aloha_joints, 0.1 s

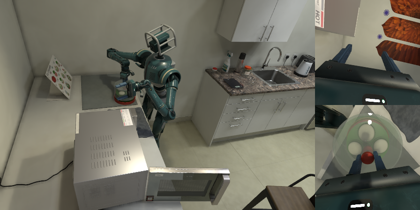R joints 88 46 -81 139 95 -96 -33, 283 -138 1075, -1 0 -100, 80 59 -1, 35. L joints 43 44 -12 125 23 -70 122, 560 291 1309, 100 -2 -9, 9 -2 100, 88. Torso joints 481. Base. Camera 1051 1314 2056, -51 -63 -59, -82 56 11
[0.742, 0.773, -0.217, 2.180, 0.404, -1.228, 2.136, 0.80, 1.533, 0.796, -1.416, 2.418, 1.657, -1.675, -0.582, 0.32, 0.481, 0.000, 0.000, 0.000]

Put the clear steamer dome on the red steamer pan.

[0.742, 0.773, -0.216, 2.180, 0.404, -1.228, 2.136, 0.80, 1.523, 0.791, -1.426, 2.418, 1.639, -1.669, -0.579, 0.09, 0.481, 0.000, 0.000, 0.000]
